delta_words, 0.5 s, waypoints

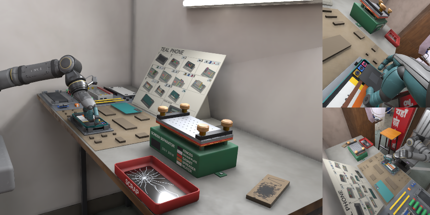R -219 330 956, 11 99 5, 54 -2 -84, 32, tips 13 9 91, 13 70 92, 6 36 63. Base. Camera 353, 1 26 96, 100 -4 0

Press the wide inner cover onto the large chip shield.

R right 14 up 11 near 23 tipnear 9 cw 1 tipleft 1 open 1t500500500i499501501m500500500 B500500500
